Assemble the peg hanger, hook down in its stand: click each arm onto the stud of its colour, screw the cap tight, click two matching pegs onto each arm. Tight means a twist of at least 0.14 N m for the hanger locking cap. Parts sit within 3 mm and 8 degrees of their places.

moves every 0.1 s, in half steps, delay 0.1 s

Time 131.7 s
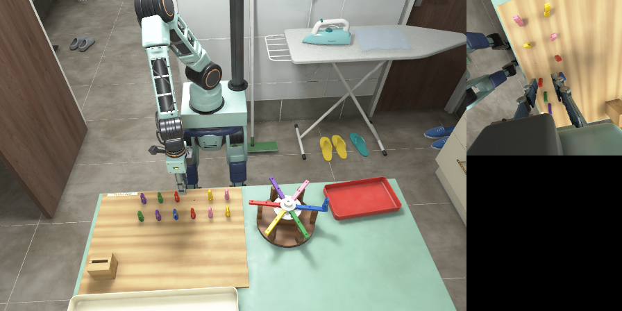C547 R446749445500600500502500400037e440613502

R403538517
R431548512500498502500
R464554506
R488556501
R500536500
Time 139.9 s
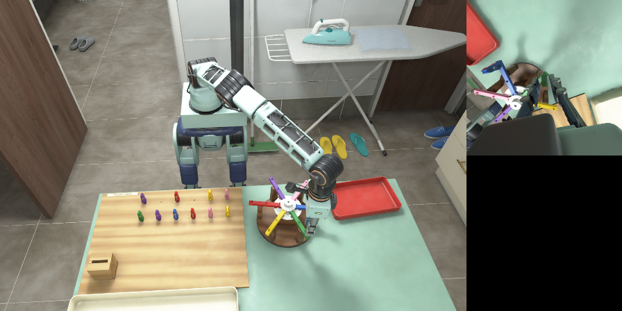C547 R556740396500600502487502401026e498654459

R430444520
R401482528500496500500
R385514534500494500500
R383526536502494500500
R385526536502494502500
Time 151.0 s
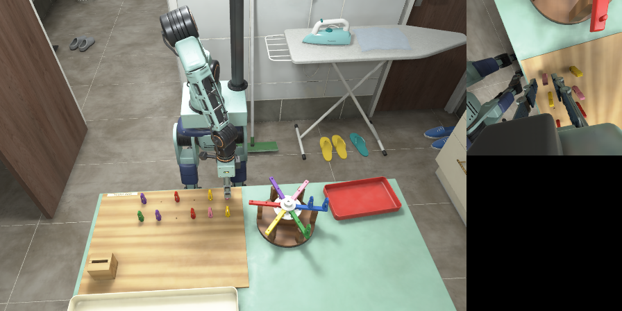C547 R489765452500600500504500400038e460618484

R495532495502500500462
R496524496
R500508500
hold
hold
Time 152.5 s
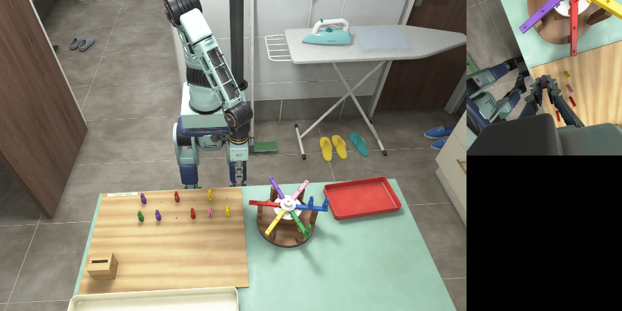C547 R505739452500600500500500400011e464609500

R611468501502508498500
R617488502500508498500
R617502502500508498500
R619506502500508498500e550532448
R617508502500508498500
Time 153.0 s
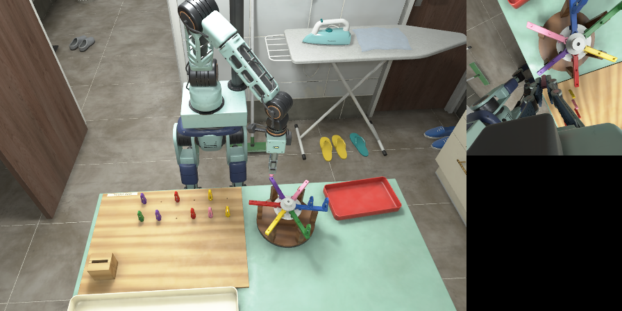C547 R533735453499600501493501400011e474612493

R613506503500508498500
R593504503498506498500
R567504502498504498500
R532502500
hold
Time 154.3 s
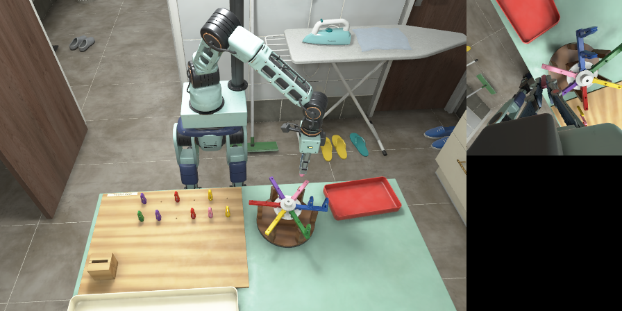C547 R558737453500600500488500401011e489621483

R526516481500504502500
R524520483
R513518490
R504514498498500498500
R502516500
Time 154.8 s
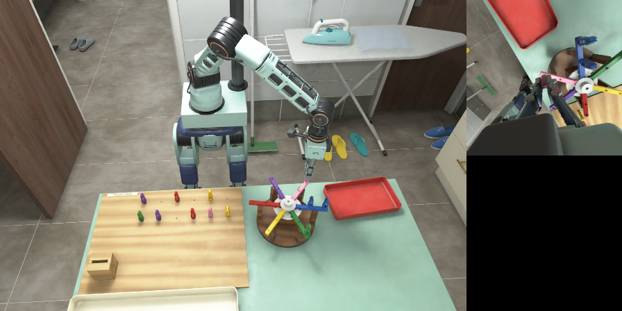C547 R563741450499600500486500401011e494625479

R500516500
R500518500
R500524498
R500528498
R500524500
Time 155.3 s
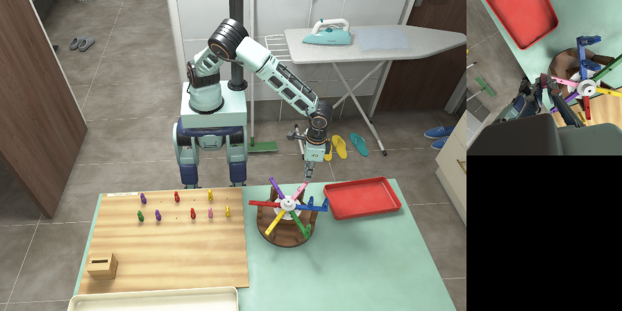C547 R563744450499600500486500401011e495627478

R500520498
R500506498
R500494498
R500492500
hold
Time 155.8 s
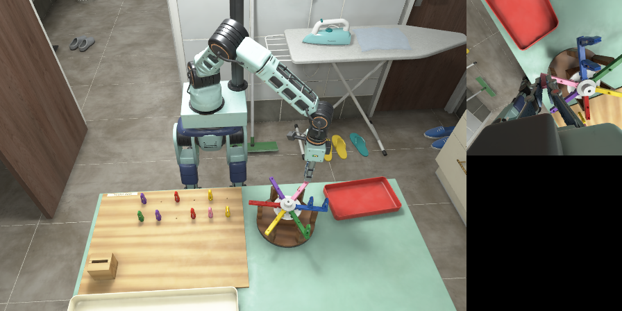C547 R563743450499600500486500401011e494626479

hold
R500498500
hold
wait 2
R500504502
R498508504500498500515
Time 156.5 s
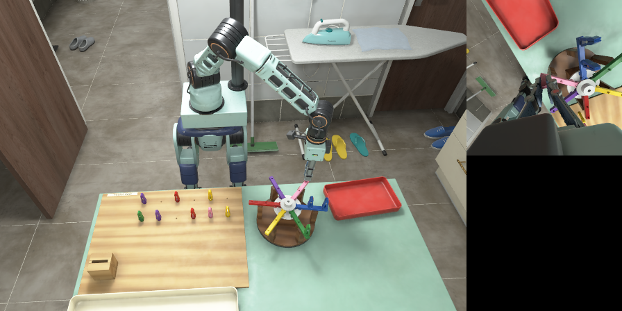C547 R563743450499600500486500401011e494626479

R498508504
hold
hold
R500494500
R500470500
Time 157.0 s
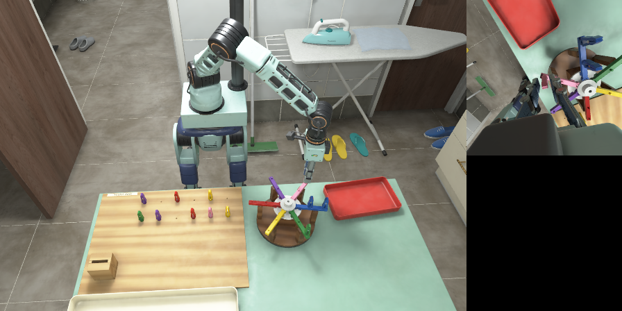C547 R562744451499600500487500401026e494626479

R496442498500500500512
R469428496500498500500
R437432491
R402464485500498500500e431462530
R383502481500496500500
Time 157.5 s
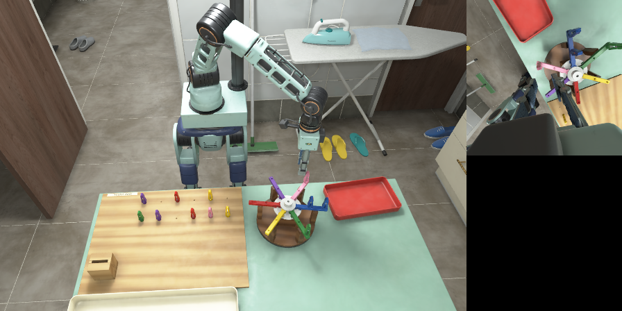C547 R550729449500600499488499401038e482617487

R373520481502496502500
R373522483502496502500
R373522483500496502500
R371524481500496502500
R373522481500496502500
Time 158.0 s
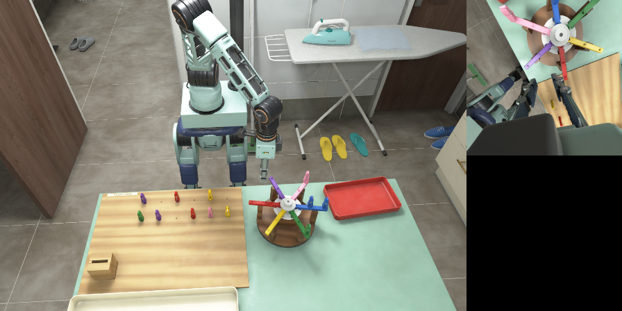C547 R515734444500600500492500400038e466611494

R371522481500496502500
R371522483500496502500
R373522483500496502500
R375522480500496500500e446508502
R371524481500496502500e442512501
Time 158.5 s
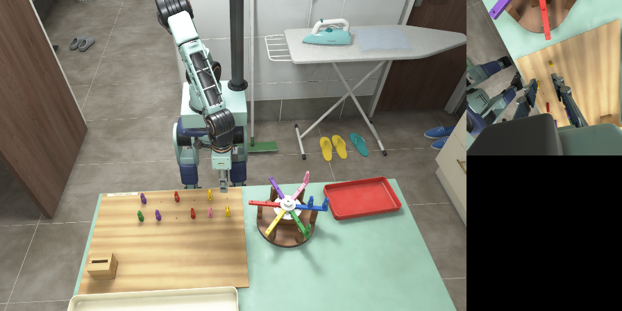C547 R484740439500600500496500400038e456611497

R373524483500496502500
R373522483500496502500
R371522481500496502500
R371522481500496502500
R373522481498496502500
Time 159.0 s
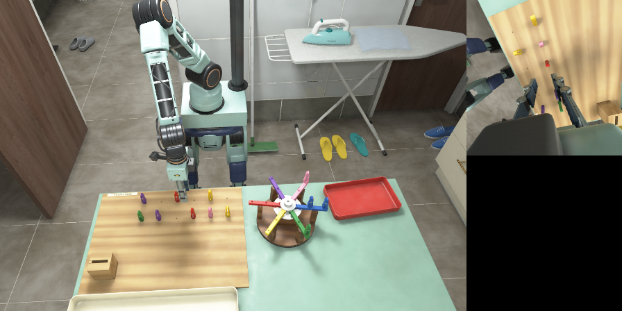C547 R445747433500600501500501400038e437617496

R375522482498496502500
R373524483498496502500
R379526482500496500500
R400538486
R426550490498498502500
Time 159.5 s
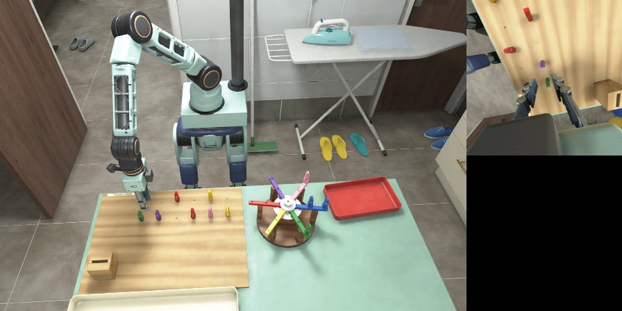C547 R413755429501600501504501400038e420627495

R463556494
R490556497
R502536498
hold
R502500502
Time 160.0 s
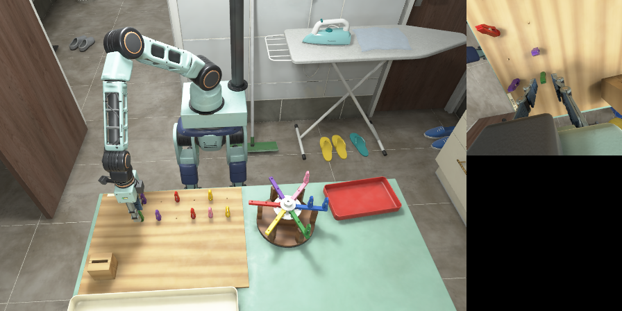C547 R408766428500600500505500400038e416634490

hold
hold
hold
R504514500
R506528499500500498462
R504524500
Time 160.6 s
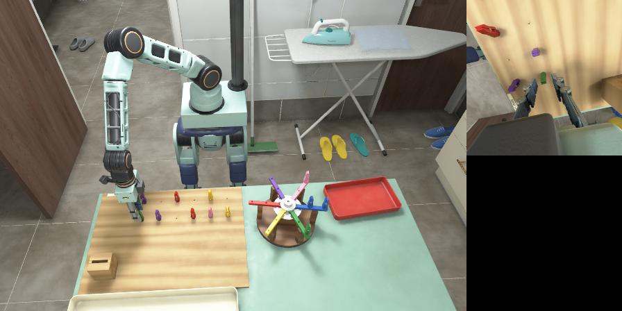C547 R408767428500600500504500400038e416634490

hold
hold
hold
hold
R500494500
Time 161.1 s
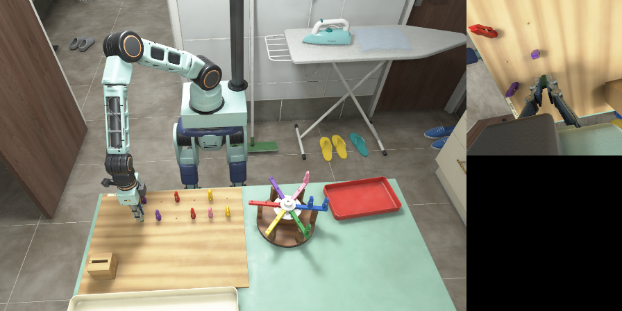C547 R409770428501600500504500400011e415636489

R500470500
R504440500
R522410497
R543398493502502500500e538448532
R579422487502504500500e546458513
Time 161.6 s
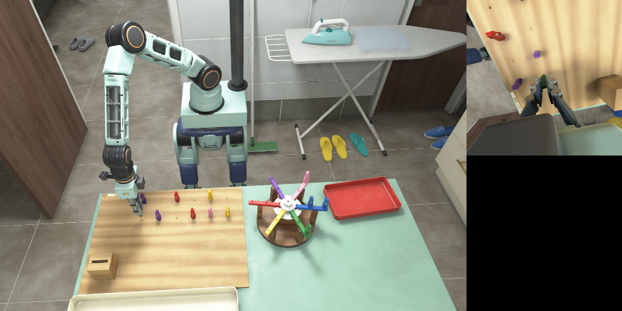C547 R412754428500600499504499400011e421626495

R611454481502504500500e552470494
R626472477502504500500
R628478479502504500500
R626480479500504498500
R626480479500504498500
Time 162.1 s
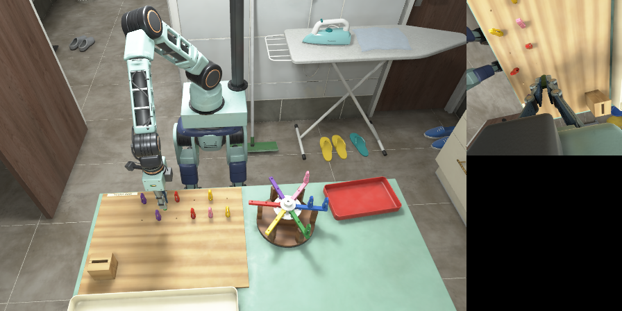C547 R439744423499600500501500400011e433620493

R626482479500504498500
R626482479500504498500
R628480479500504498500
R628480479500506500500
R624482479
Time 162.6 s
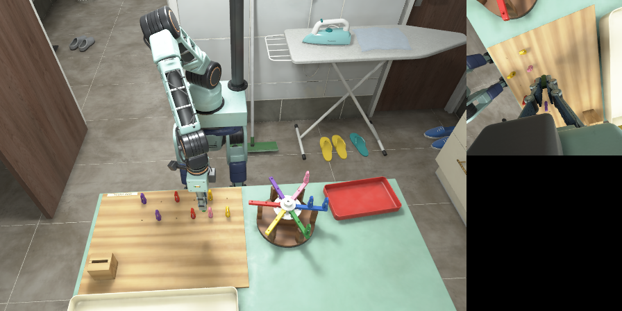C547 R477738417500600501496501400011e451620484

R626484479500504498500
R626490479500504498500
R628496477498504498500e555528457
R626504479498504498500e559534457
R628506479500506498500e568540458
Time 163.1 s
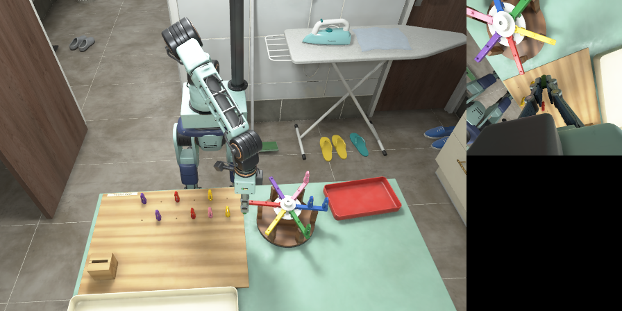C547 R508735412500600501492501400011e464624475

R626508479e574546461
R622508480498504500500e575548467
R599508484
R571506490498502498500
R536502494
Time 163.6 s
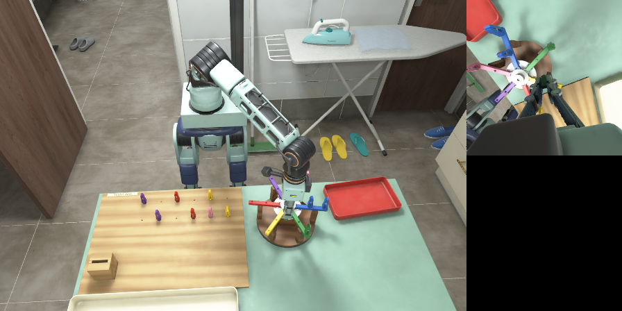C547 R543737406499600501488501401011e486639465

hold
hold
hold
R515506506500502500500
R527512511502502500500
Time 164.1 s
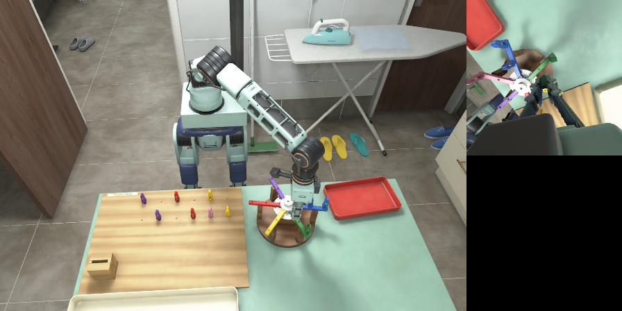C547 R546737406500600500488500401011e487639464

R525514511
R513512507
R502514502
R500516500
R500516500
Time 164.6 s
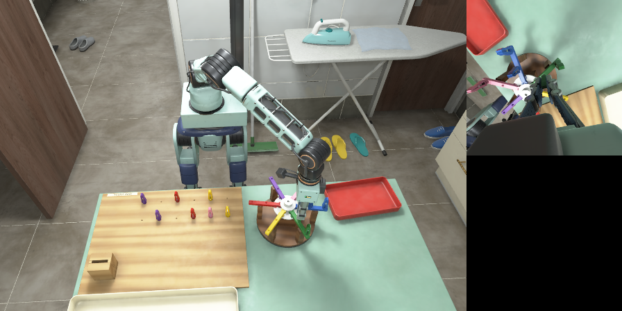C547 R550740408500600501487501401011e489641464

R500516500
R500520502
R500526502
hold
R500514500
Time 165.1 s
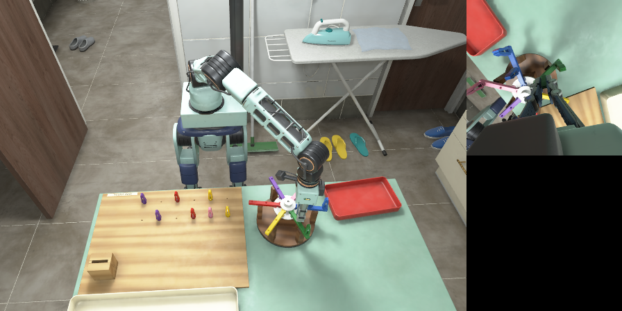C547 R550744408500600500487500401011e490642463

R500500500
R500488500
R500486502
R500488502
R500496500
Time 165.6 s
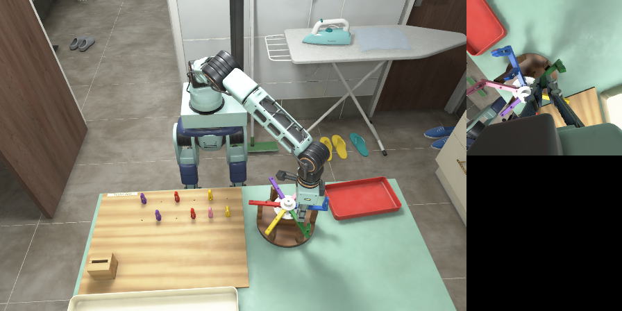C547 R550742408500600501487501401011e490642463

hold
hold
R500506498
R500514496500500500515
hold
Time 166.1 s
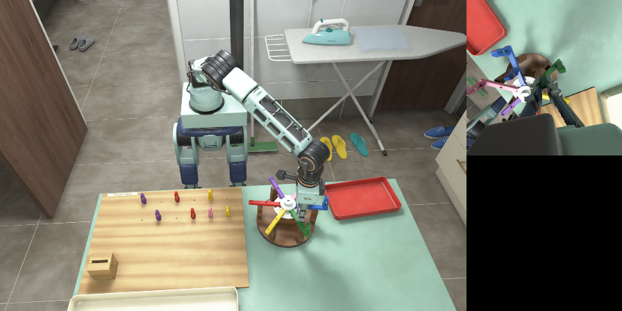C547 R550743408500600501487501401011e490642463

hold
R500500500
R500496500
R500472500
R496442502500500500511
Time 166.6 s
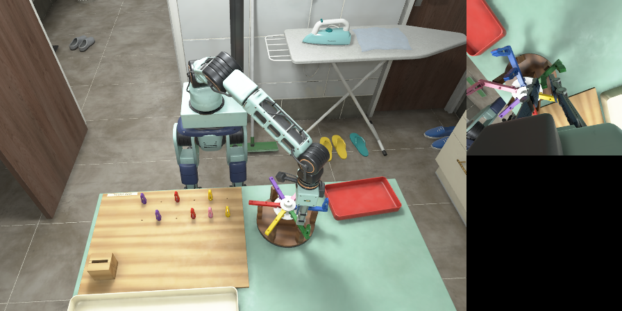C547 R550743408500600501487501401026e490642463

R471426509500498500500
R440434519500496500500
R408468527500494500500
R389508533500492500500
R381530536502492502500e423458533
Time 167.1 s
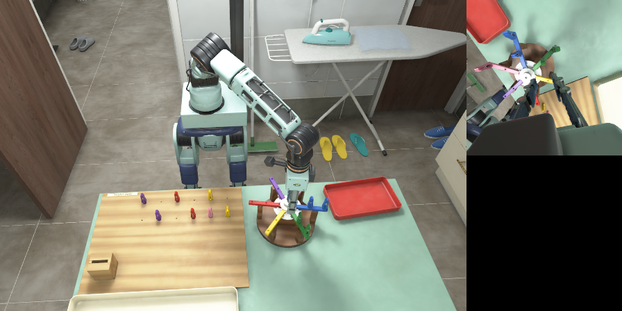C547 R538729411500600500490500401037e480630470

R382532538502492502500e429468532
R380536538500492502500
R381536536500494500500
R383540536502494500500
R385546536502492502500
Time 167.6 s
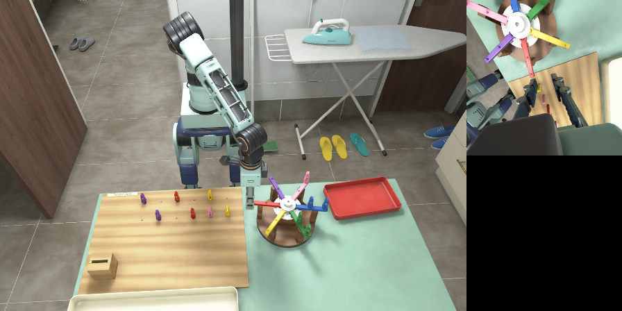C547 R506738421500600499497500400037e461620481

R389554535500492502500
R397560532500494502500
R416566526500496502500
R444566517500496502500
R473560509
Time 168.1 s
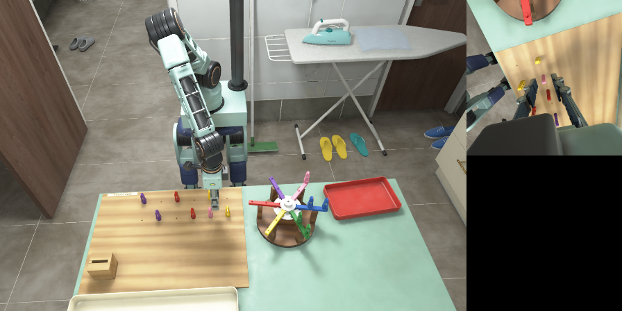C547 R476755430500600500503500400037e448621483

R490554503
R500532502500500500500
hold
R500498500
hold
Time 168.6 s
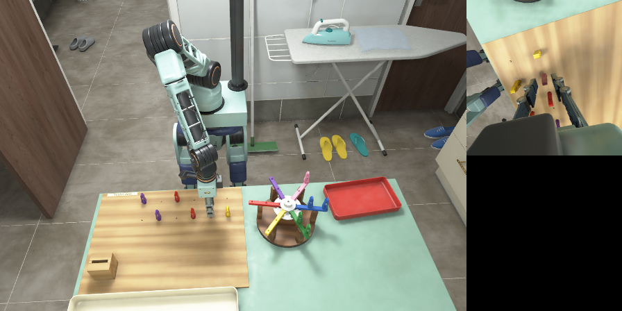C547 R474765431500600500504500400037e448625478

hold
hold
R498520498
R496536498500500500463
R498528498
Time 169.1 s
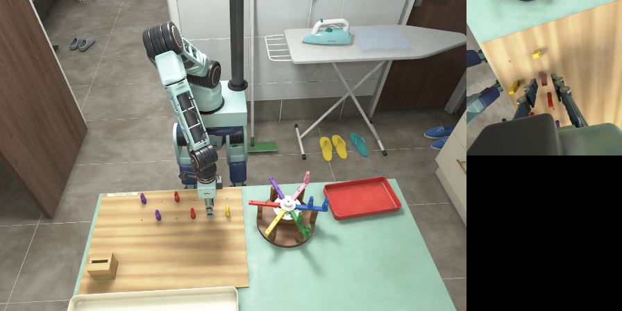C547 R474767431500600500504500400037e448626477

hold
hold
hold
hold
R498496500
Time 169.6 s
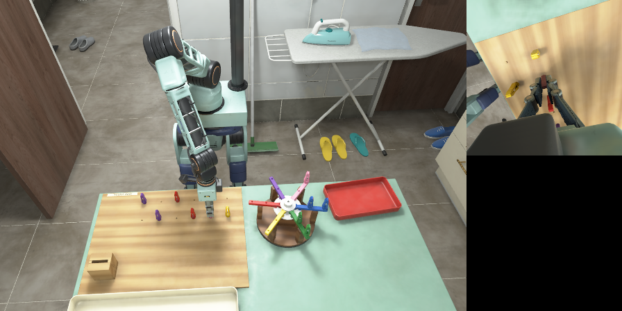C547 R473770431500600500504500400011e448628475

R500470500
R504438500
R519410504
R541394507502502500500
R572404512502506500500e528460547
